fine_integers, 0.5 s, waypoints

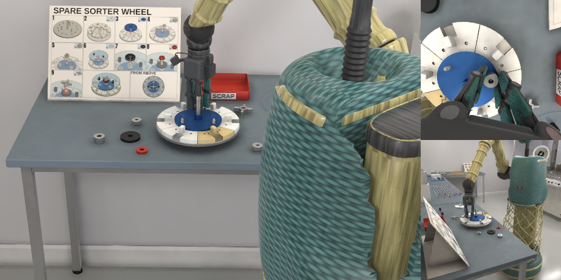R 774 -190 75, -1 0 -100, 35 -94 0, 26. Base. Camera -723 932 958, 69 -54 -47, -61 -79 2
77406,-19010,7522,-30899,-5641,81,2622,0,0,0

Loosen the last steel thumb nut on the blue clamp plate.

77406,-19010,7522,-25832,-17830,164,44,8,3,6
